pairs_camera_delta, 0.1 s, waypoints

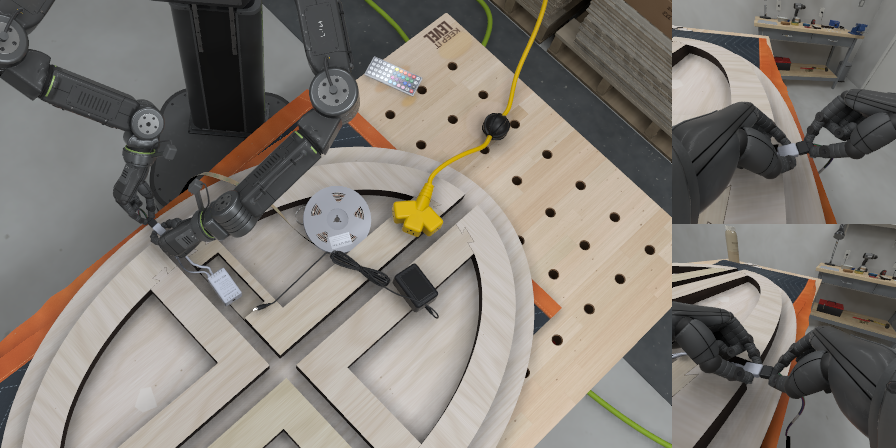R -384 -15 1686, 29 72 63, -73 59 -34, 0, tips 15 31 104, 17 47 105, 5 38 52, -9 37 47, -19 35 42. L -356 11 1680, -56 -20 81, 62 -75 24, 4, tips 10 -28 104, 13 -52 105, 6 -37 53, -8 -36 47, -18 -35 43. Camera 1643, 6 -38 -92

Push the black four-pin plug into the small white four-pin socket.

R: position x=+0 y=+0 z=+0 rotation rx=+0.4 ry=-0.7 rz=+0.1 grip=+1 thumb thumb_x=+5 thumb_y=+18 thumb_z=-7 index index_x=+0 index_y=-17 index_z=-8 middle middle_x=+0 middle_y=+0 middle_z=+0 ring ring_x=+0 ring_y=+0 ring_z=+0 little little_x=+1 little_y=-1 little_z=+1 | L: position x=-1 y=-1 z=+0 rotation rx=-0.5 ry=+0.6 rz=+0.0 grip=-4 thumb thumb_x=+5 thumb_y=-18 thumb_z=-6 index index_x=+3 index_y=+18 index_z=-7 middle middle_x=+0 middle_y=+0 middle_z=+1 ring ring_x=+0 ring_y=+1 ring_z=+0 little little_x=+0 little_y=+0 little_z=+0
